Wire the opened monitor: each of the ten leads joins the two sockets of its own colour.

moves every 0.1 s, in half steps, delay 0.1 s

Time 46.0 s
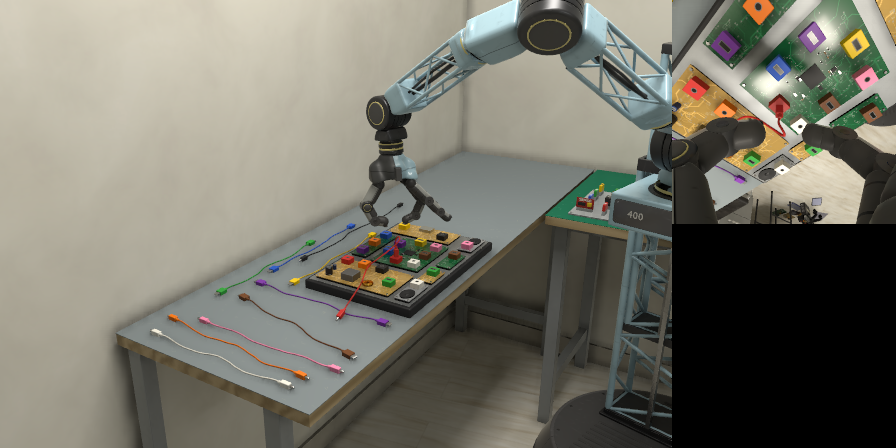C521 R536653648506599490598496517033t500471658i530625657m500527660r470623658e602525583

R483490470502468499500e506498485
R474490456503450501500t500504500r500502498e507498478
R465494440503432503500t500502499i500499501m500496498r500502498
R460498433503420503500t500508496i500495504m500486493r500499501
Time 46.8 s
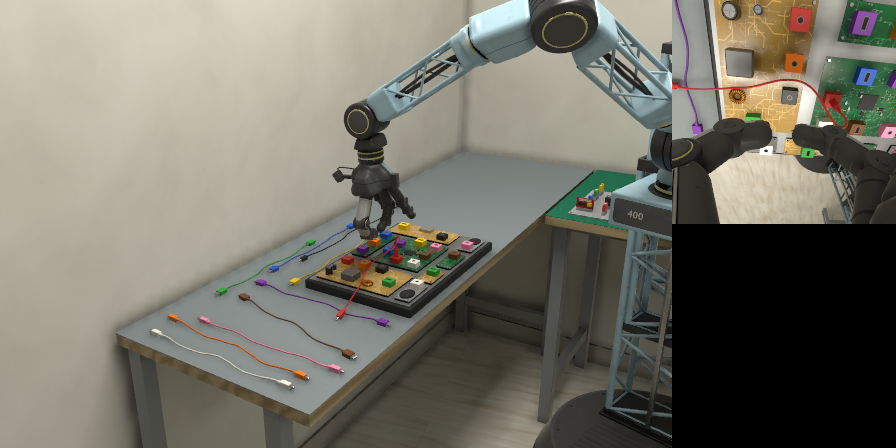C521 R522651623508600500538497592017t500477657i530623658m500517658r470621660e606523577

R456500426499416504500
R456500426498416505500r500503497
R458502426498416505500m500501500e499502498
R458506428498416505500e496506499
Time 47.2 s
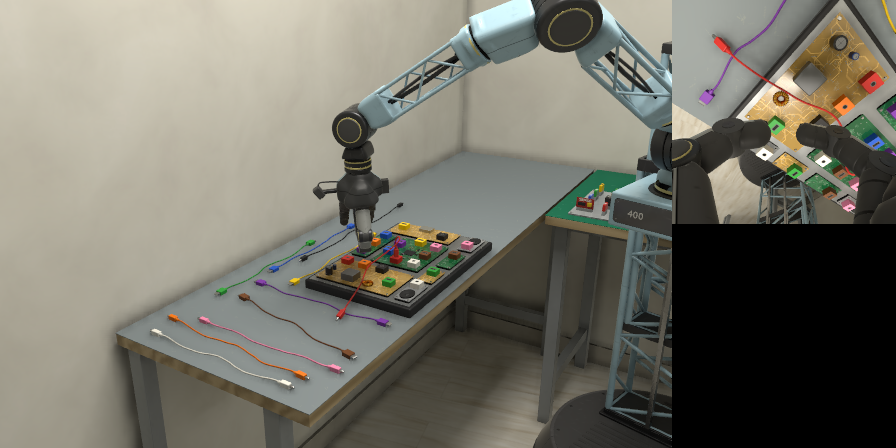C521 R513651607504600503477498597023t500476658i530624657m500522660r470625657e606523576

R459522430498418505500e486516503
R461542435497424503500
R465570442496434501500
R469588447496442501500
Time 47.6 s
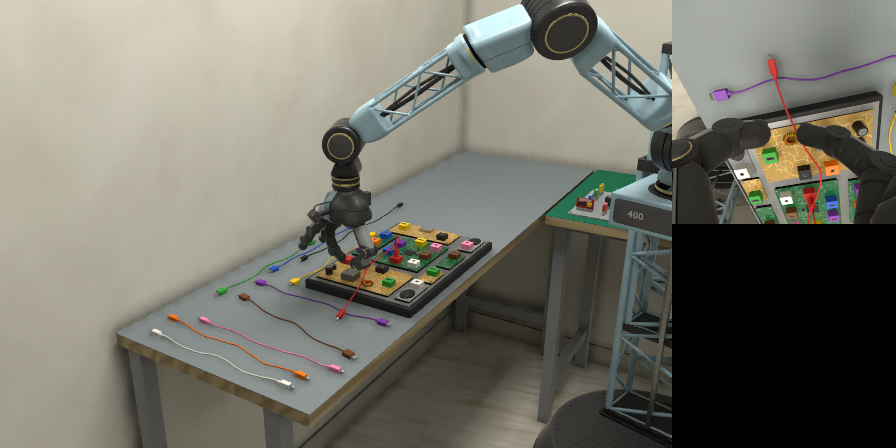C521 R504660593501600502428499569023t500475658i530624657m500522660r470625657e601529577

R476592462497456503500
R484580472497468503500
R493556486498482501500
R496534495498492501500
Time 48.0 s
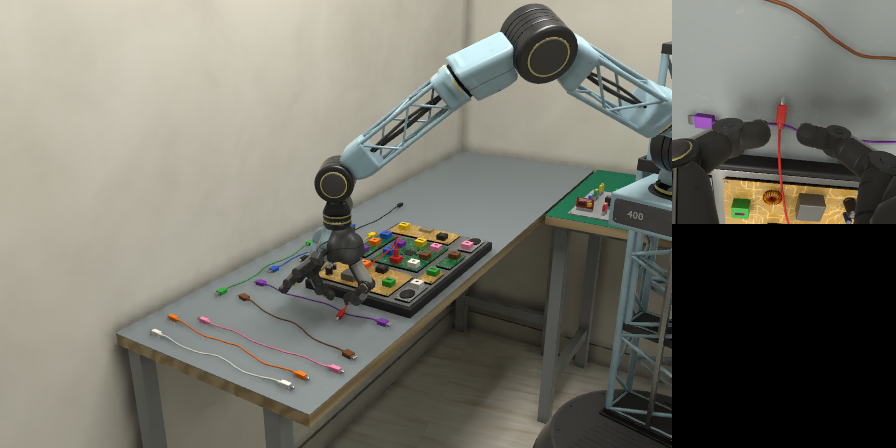C521 R501676586501600501412500548023t500475658i530624657m500522660r470625657e594539578

R499514498
hold
hold
hold
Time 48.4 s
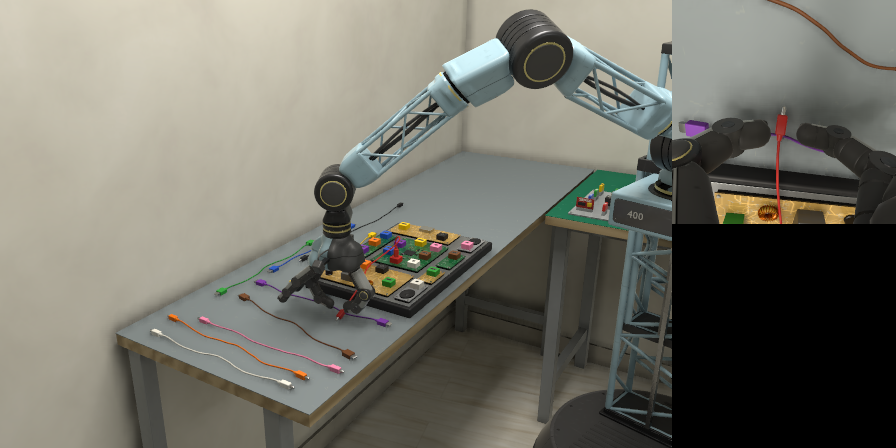C521 R500678586500600500412500548023t500475658i530624657m500522660r470625657e594540578

R501506502500504500500
R503512503500508500500
R504518505500512500500
R504520507500514500500
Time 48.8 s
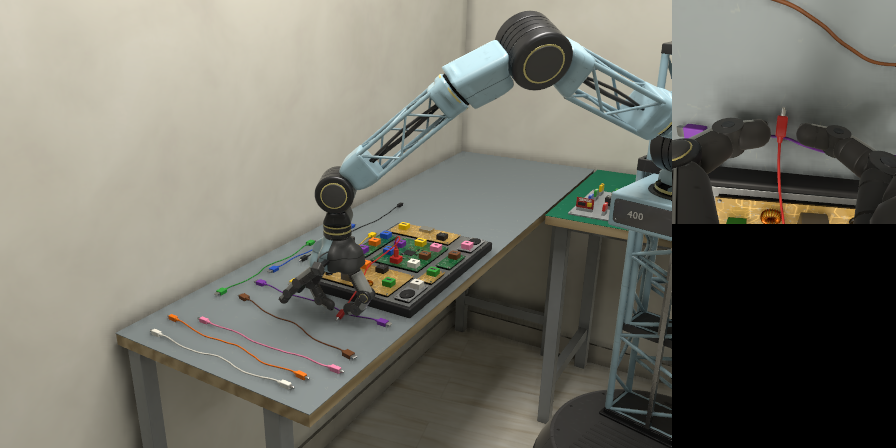C521 R501680587500600500415500552023t500475658i530624657m500522660r470625657e593541578

R506520504500510500500
R503516503
R501510502
R500506500
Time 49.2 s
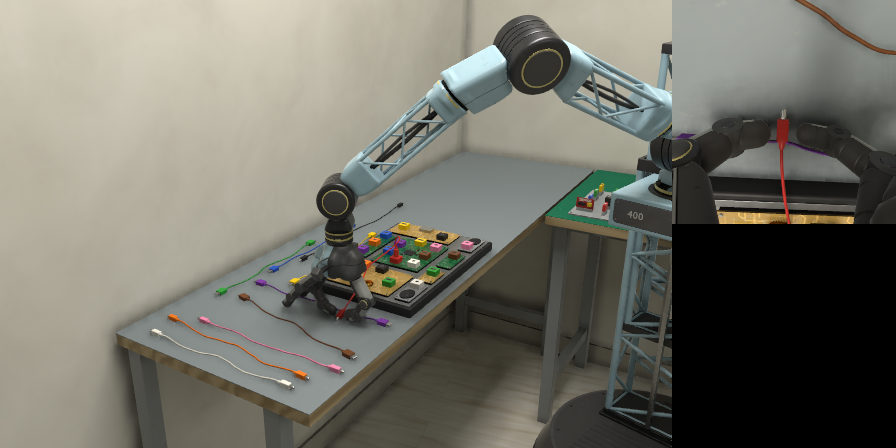C521 R501684588500600500417500556023t500475658i530624657m500522660r470625657e592543577

hold
hold
Rt500504500m500496500
Rt500505500m500495500
R500502500t500505500m500495500
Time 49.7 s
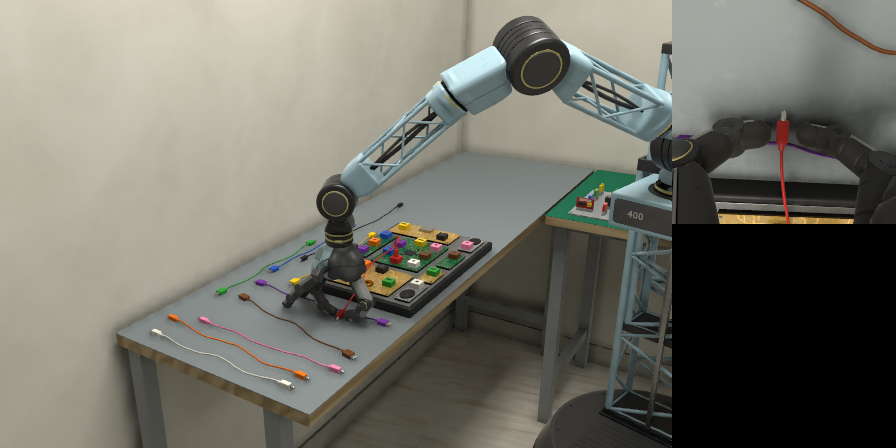C521 R501684587500600500417500556020t500477658i530624657m500521660r470625657e592543577

Rt500504500m500495500
Rt500503500m500495500
Rt500503500m500495500
Rt500504500m500495500
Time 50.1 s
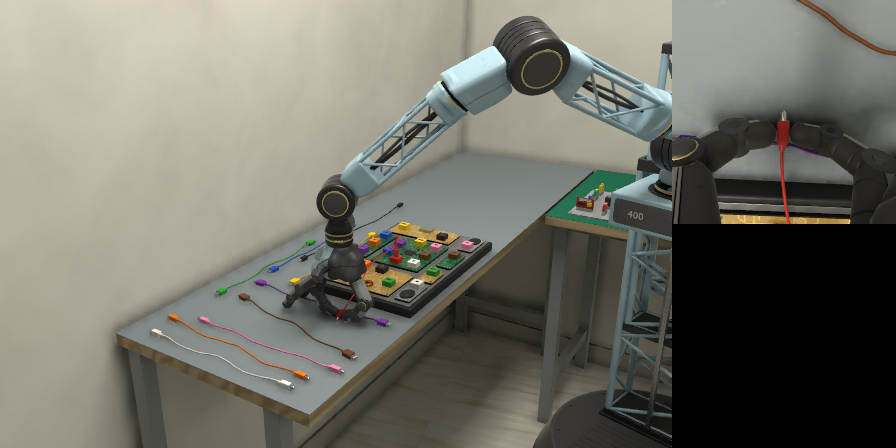C521 R501684587500600500417500556010t500481658i530624657m500514660r470625657e592543577

Rt500504500m500495500
Rt500500499i500499501m500498499r500499501
R501502502t500501498i500497503m500495497r500494505
Rt500502498i500493505m500495496r500493506
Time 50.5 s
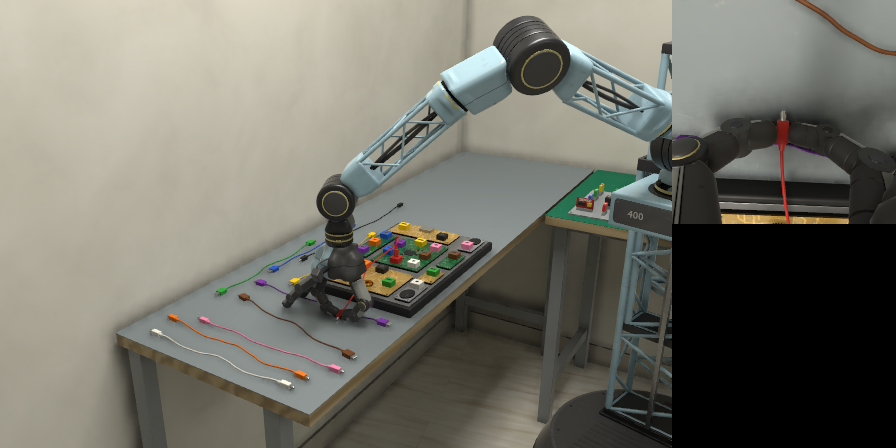C521 R501684587500600500417500556008t500482658i530624657m500513660r470623658e592543577

R500500500t500504498i500492506m500494497r500492506
R502500499500502500500i500492506r500492506
R502500499i500492505
Ri500492505r500492506
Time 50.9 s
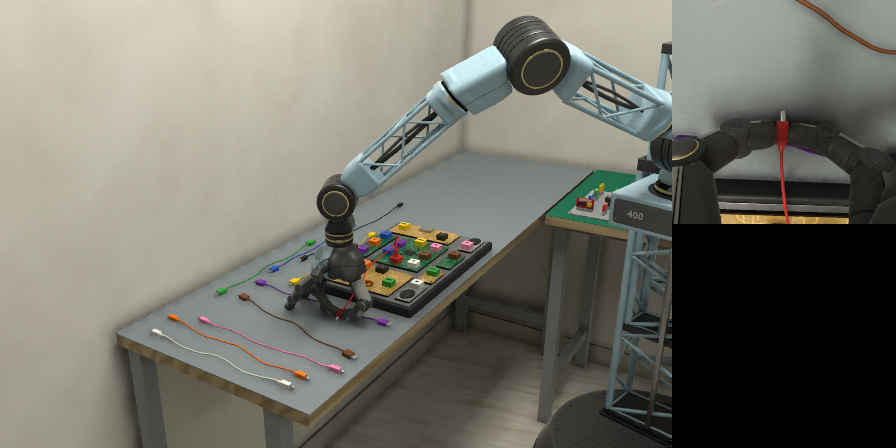C521 R501684588499600500417499556006t500482657i530617663m500512660r470620661e592543577

Ri500492505
Ri500504497r500504497
Rr500504497
Rr500504497
Ri500504497r500504497
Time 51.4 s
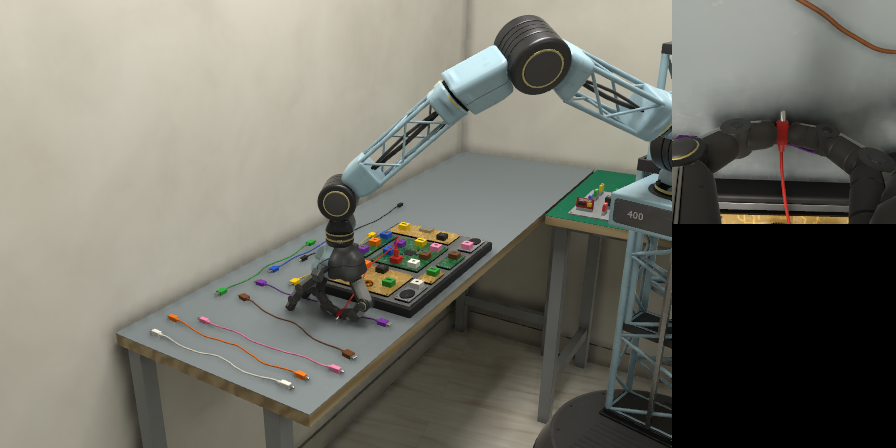C521 R502684587499600501417499556006t500482657i530616663m500512660r470621660e593543577

Ri500504497r500504496
Ri500504497r500502498
hold
hold
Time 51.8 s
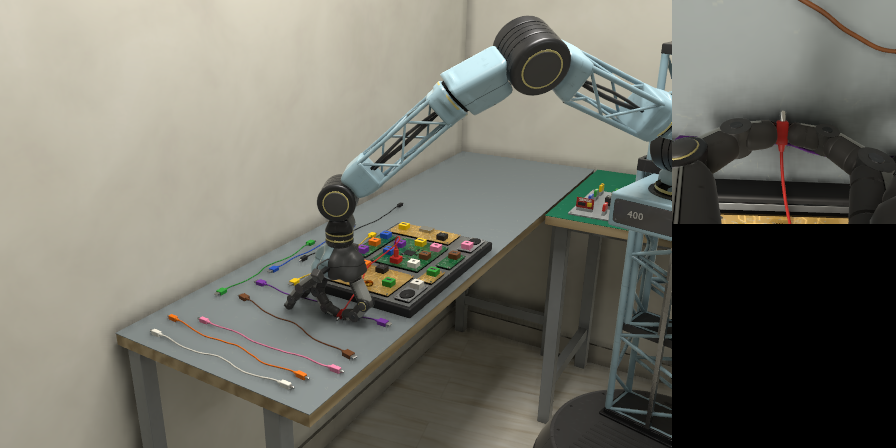C521 R501684588500600500417500556006t500482657i530620659m500512660r470624657e592543577

hold
hold
R500492500i500505496r500502499
R504484499500496500500
R520468495500488500500
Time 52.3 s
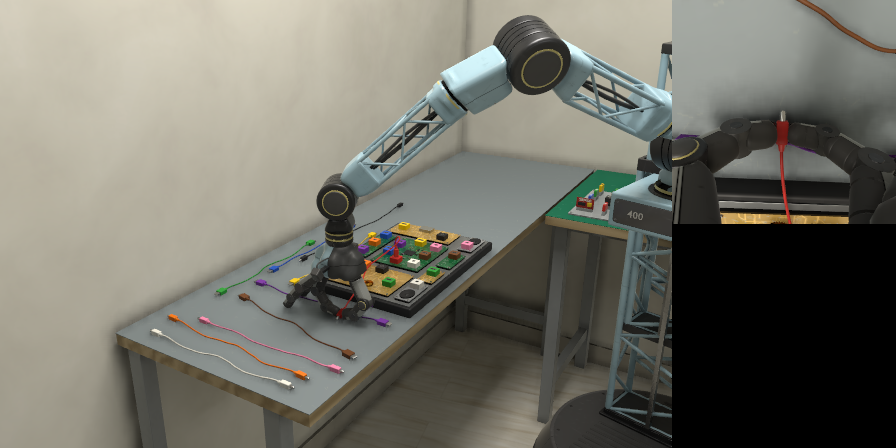C521 R502682588500600500417500556006t500482657i530625656m500512660r470627655e593542577

R539456491500478500500
R568446483500460500500
R598450477500444500500
R616464475502432499500
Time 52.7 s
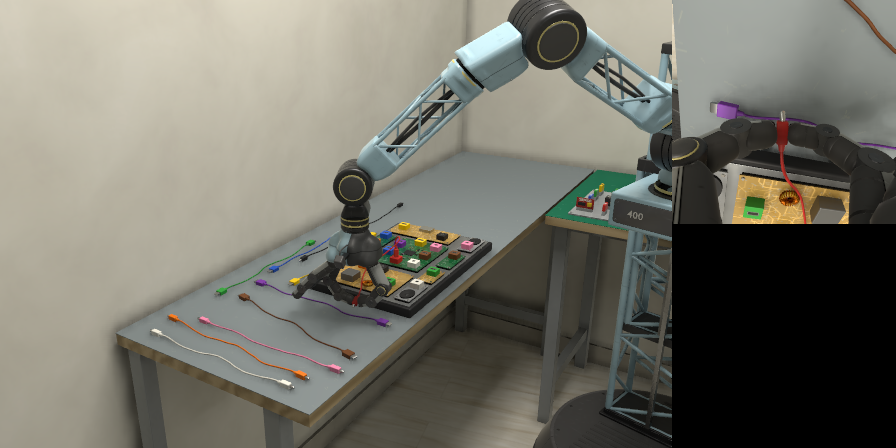C521 R515673584499600500405499531006t500482657i530626655m500512660r470625657e603526579

R622480475502430499500
R603498479501440497500
R576508487501456497500
R542516494501474497500
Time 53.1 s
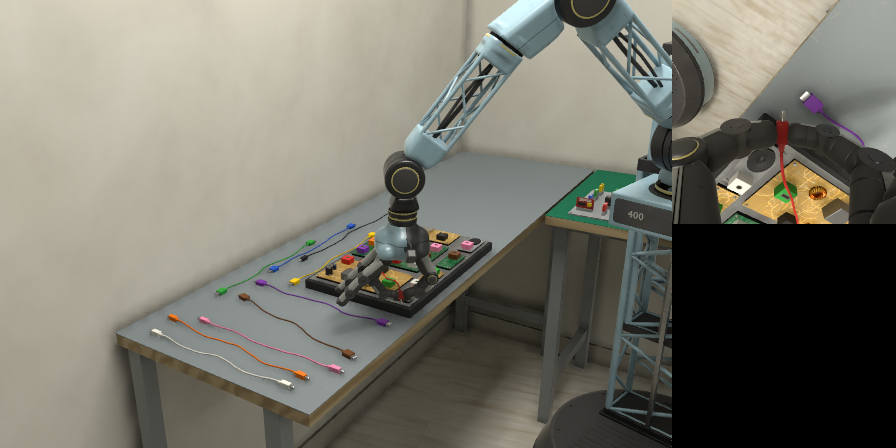C521 R535670581499600500400499491006t500482657i530626655m500512660r470625657e612515582

R519516500499490498500
R504508501499498498500
R501502502499500498500
hold
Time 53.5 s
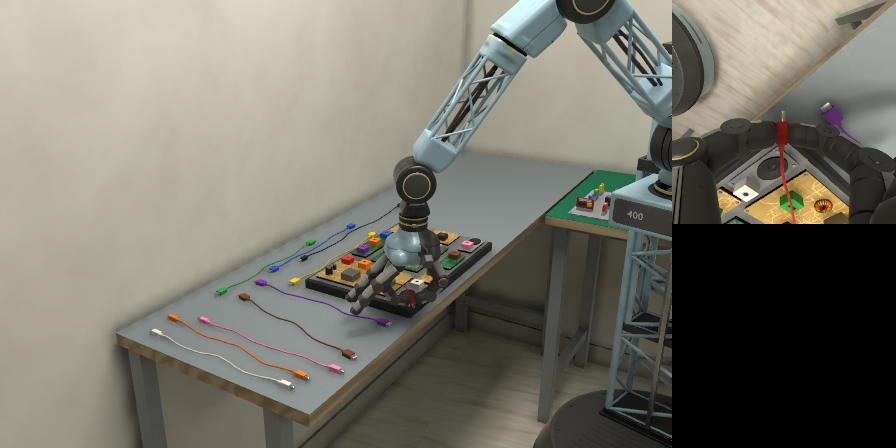C521 R539673580499600500402500482006t500482657i530626655m500512660r470625657e613513583

hold
R500504500
R500508500
R501514502497500499500
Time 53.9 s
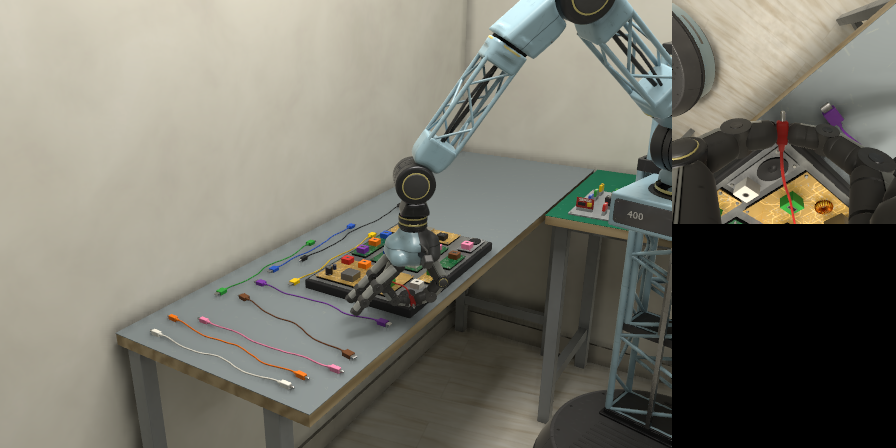C521 R539673580500600500402500482006t500482657i530626655m500512660r470625657e612513583

R501518504494500500500
R500522506485500501500
R500522506477502501500
R500518506468502500500e472506592
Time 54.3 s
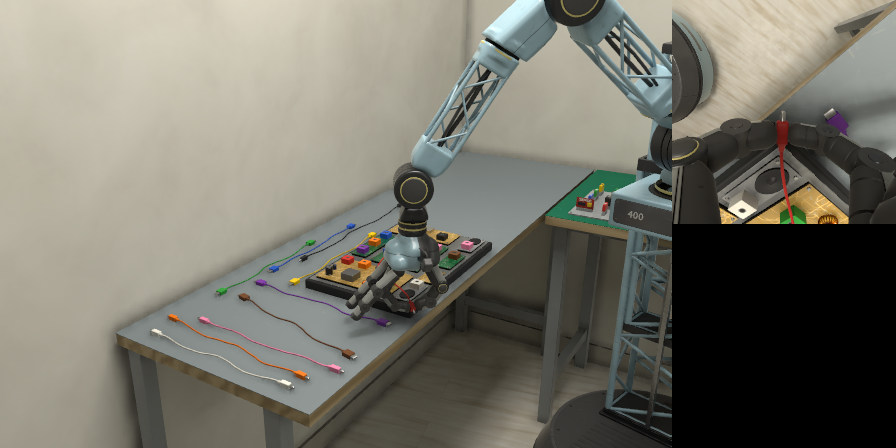C521 R540677581500600493402499482006t500482657i530626655m500512660r470625657e609515588

R501514504462502500500e474508598
R501510504462502500500e475512600
R499510504463502502500e474518598
R499510504469502502500e480520583
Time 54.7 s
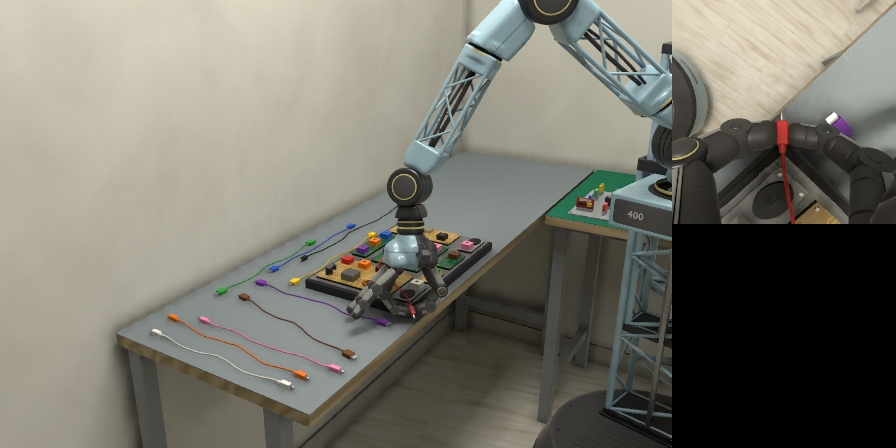C521 R540680581500595469401495485006t500482657i530626655m500512660r470625657e604517606

R501508502479502501500e484518565
R501504502487500500500e490510539
R501500502494500500500
hold
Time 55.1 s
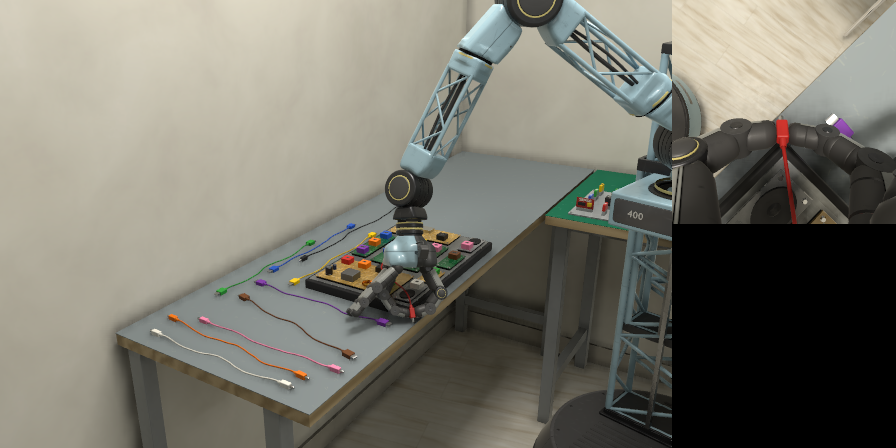C521 R540681581499590457401492486006t500482657i530626655m500512660r470625657e600520619

hold
R500500500t500500501i500499502m500500501r500499500
R499498498t500508497i500497503m500487493r500498502
R502494493502500499500t500516491i500494505m500475483r500495504
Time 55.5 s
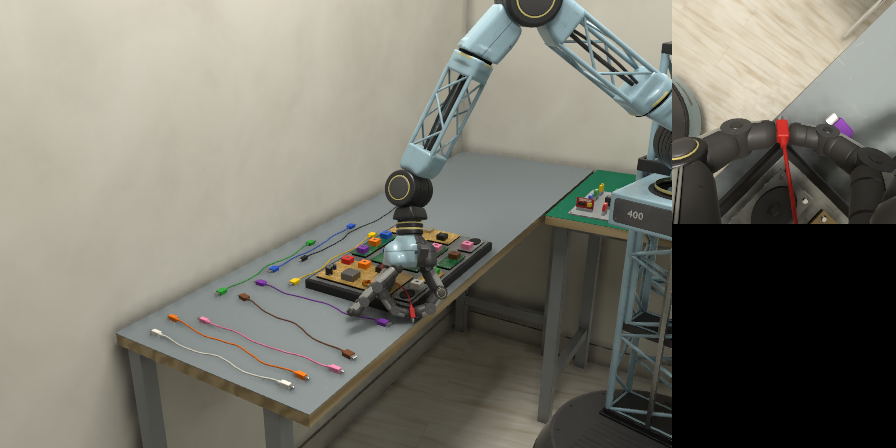C521 R540681581499590457401492486006t500482658i530626656m500512660r470622660e600520619

R502488487508500499500t500523485i500493506m500466473r500493505
R505480477519498500500i500492506r500491507e521478444
R506474468529498498500t500522485i500492506r500492506e530472422
R505476471534498499500i500492506r500492505e533474404
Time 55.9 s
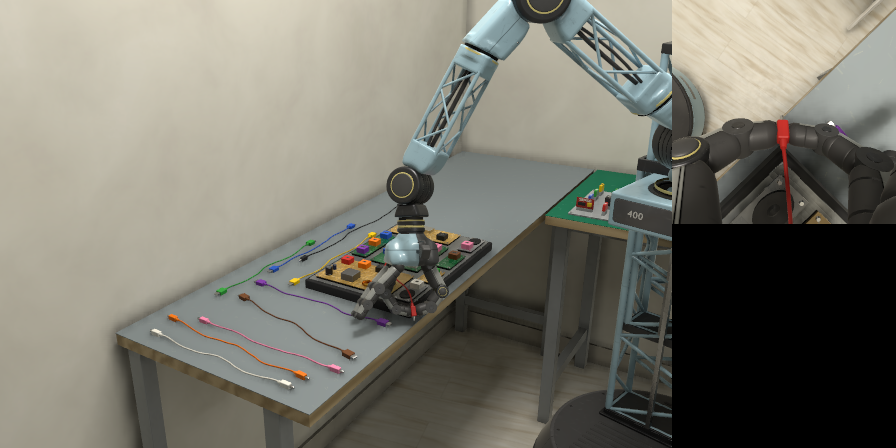C521 R540678578500594465401494485004t500484657i530618662m500511660r470615665e603517613

R504478473534498499500i500492505r500492505e534482395
R502482476534498499500i500492505r500492505e533488398
R501482478532500500500i500492505r500492505e532494402
R500484483530500500500i500492505r500492505e529498412
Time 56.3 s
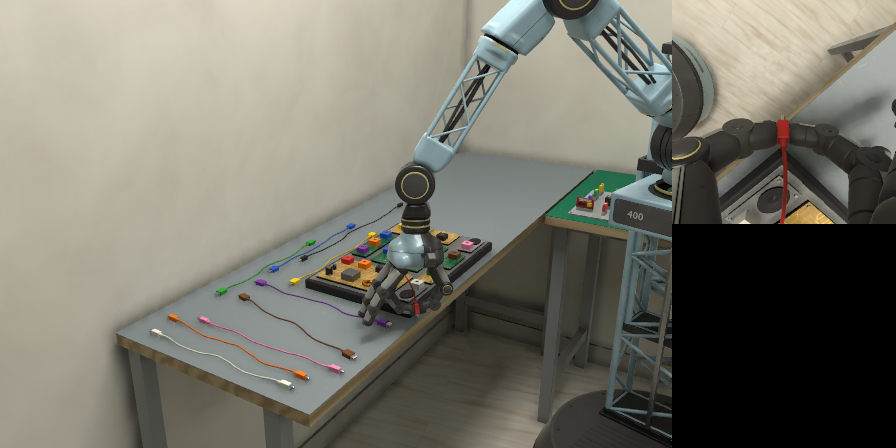C521 R541674573500599490401499483004t500484657i530607669m500512660r470604672e611513589

R502488487523498500500i500492504r500494503e525502430
Ri500492504e514502459
Ri500493504
Rr500498501
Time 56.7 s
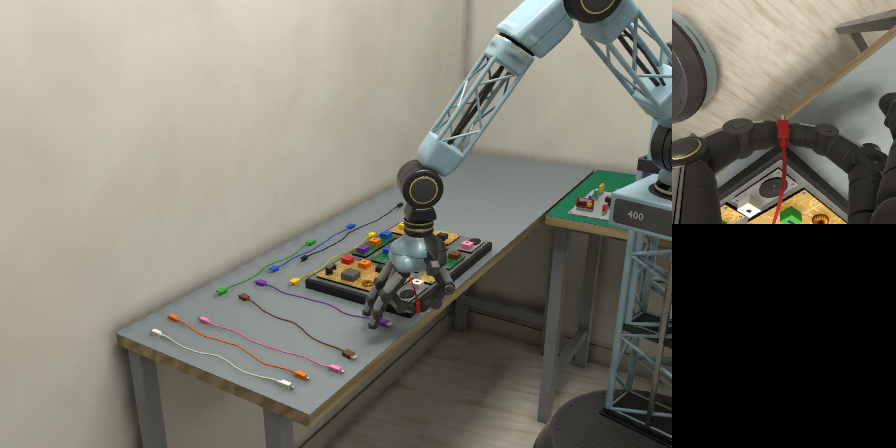C521 R541672572500600500402500482004t500484657i530598674m500512660r470598675e614513580

hold
Ri500504498m500466474r500504498
Ri500519489r500519488
Ri500521487r500521487
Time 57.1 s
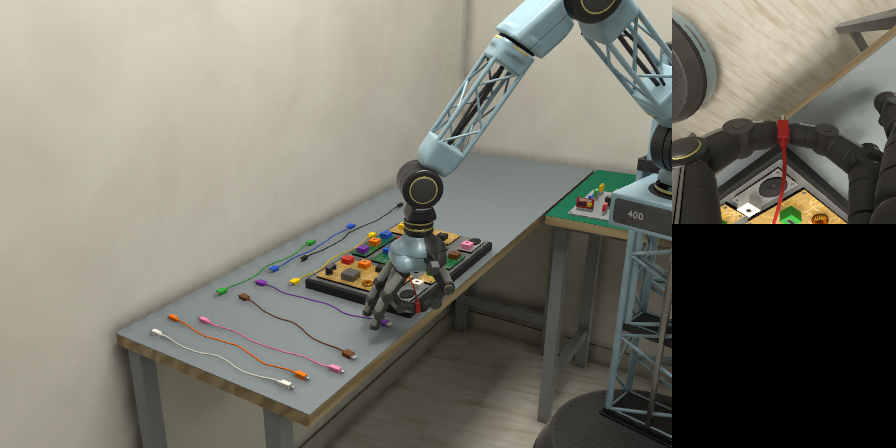C521 R541672571500600500402500482004t500484657i530601673m500511660r470602673e614513580

Ri500520486r500520486
Ri500516487r500515488
Ri500511491
hold
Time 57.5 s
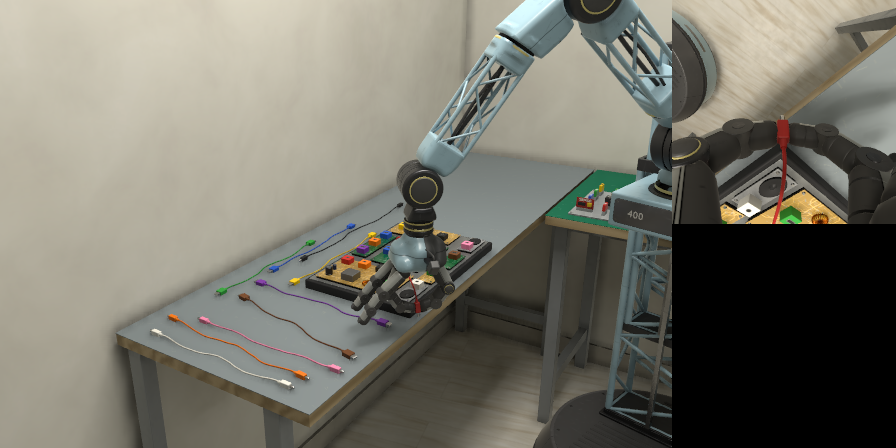C521 R541672571500600500402500482004t500484657i530622659m500511660r470623659e614513580

hold
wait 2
R497488510502506499500
R491474522503514501500
R479454543505526502500
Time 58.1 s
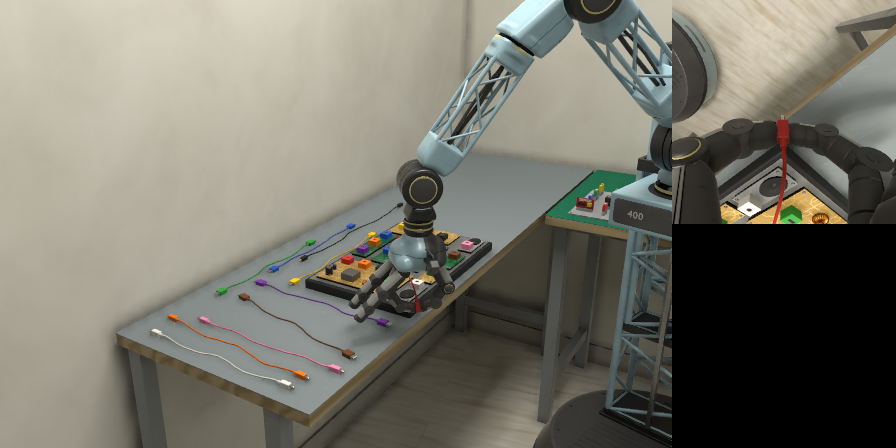C521 R541671573500600501401500485004t500484657i530627655m500511660r470626656e615512580

R470438565509536501500
R461428583511548501500
R455428598513556500500
R449442611515564499500
